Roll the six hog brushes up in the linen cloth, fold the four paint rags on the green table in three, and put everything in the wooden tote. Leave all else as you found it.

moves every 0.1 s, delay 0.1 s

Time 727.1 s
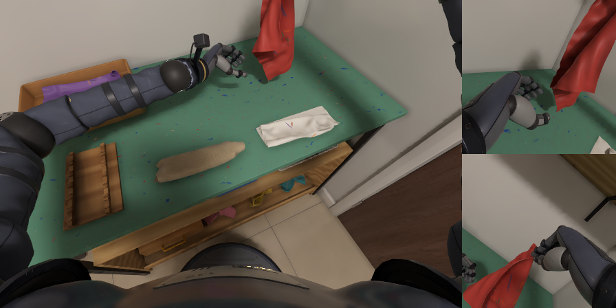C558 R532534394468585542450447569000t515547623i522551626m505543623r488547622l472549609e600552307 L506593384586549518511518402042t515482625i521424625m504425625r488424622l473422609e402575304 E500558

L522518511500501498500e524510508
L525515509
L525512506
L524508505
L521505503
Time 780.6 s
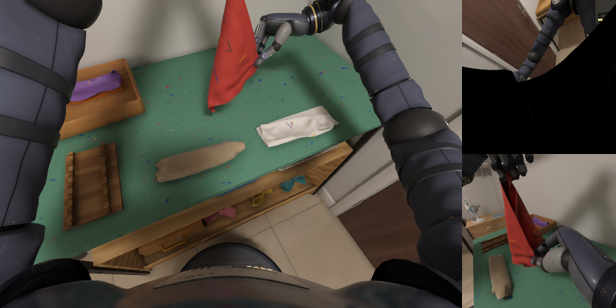C558 R513573362447565445417475551000t517539625i521552626m508549626r488547621l472548610e586577309 L502532357500600500417500556000t514454625i522446627m503455624r488454622l472451609e452520314 E500558

hold
hold
hold
hold
hold
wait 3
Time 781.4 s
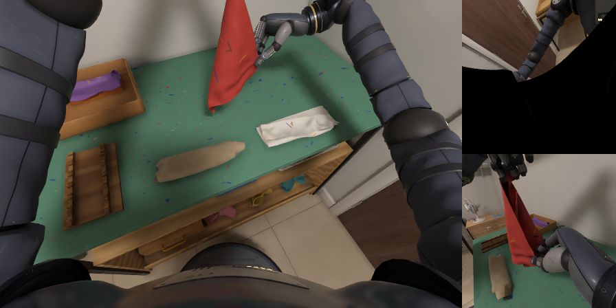C558 R513573362447565445417475551000t517539625i521552626m508549626r488547621l472548610e586577309 L502532357500600500417500556000t514454625i522446627m503455624r488454622l472451609e452520314 E500558

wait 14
R502498501501501500500 L499500499500496500500
R504497502502502500500 L499500499500491499500
R505497503503503499500 L498500500500488499500e474505504
R506497503503504499500 L497500500499485499500
R508496504503505499500 L497501500499484498500
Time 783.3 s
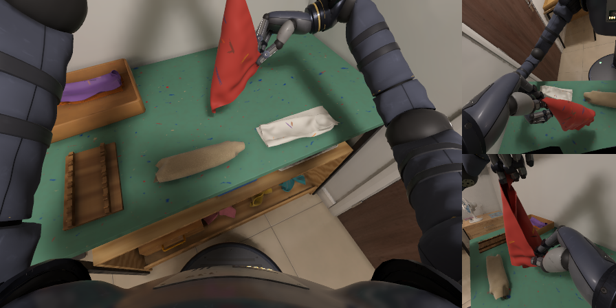C558 R514572363446566448419474552000t517539625i521552626m508549626r488547621l472548610e587577308 L502533357501600500413501549000t514454625i522446627m503455624r488454622l472451609e444522315 E500558

R508496505503505499500 L498501500499484498500
R507495504504505499500 L498501500499483498500
R506495504504505498500 L497501501500483498500
R506495504504505498500 L496501500500483498500
R506495504504505498500 L497501500500483498500e477501496
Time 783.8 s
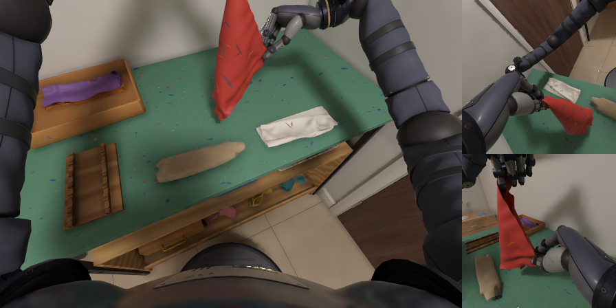C558 R518571366443571458423472558000t517539625i521552626m508549627r488547621l472548610e592576306 L501534357504600499401504516000t515454624i522446627m503455624r488454622l472451609e430527315 E500558

R506495504504505498500 L497502500500484499500
R506495504504505498500 L497501500500484499500
R505494504504506498500e510494496 L497501500501483498500
R505495504504506498500 L497502500501483498500
R504494503504505498500 L496502500501484498500
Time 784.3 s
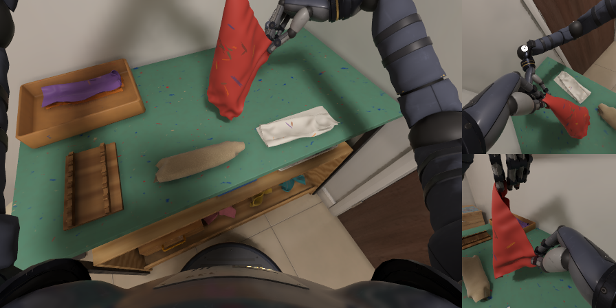C558 R521568369442576470428470563000t517539625i521552626m508549627r488547621l472548610e596574305 L499534357506600501401506484000t515454624i522446627m503455624r488454622l472451609e419527313 E500558

R504494503504505498500 L496503500501484498500
R505494504504506497500 L497503500501483498500
R504494504504506497500 L497503500501483498500
R504493503504506497500 L496503500501484498500
R504493503505506497500 L496503500501484498500e488493492
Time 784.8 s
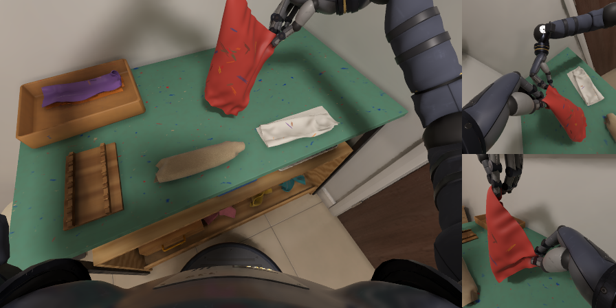C558 R524565371443580482434469568000t517539625i521552626m508549627r488547621l472548610e600572303 L497536358509599505412511454000t515454624i522446627m503455624r488454622l472451609e410527310 E500558

R503493504505506497500 L496503501501483498500
R503493504504506496500 L496503500502483498500
R503493504504506496500 L497503500502484498500
R503492504504506496500 L497503501501484499500
R503492503504505496500 L497503501501483498500
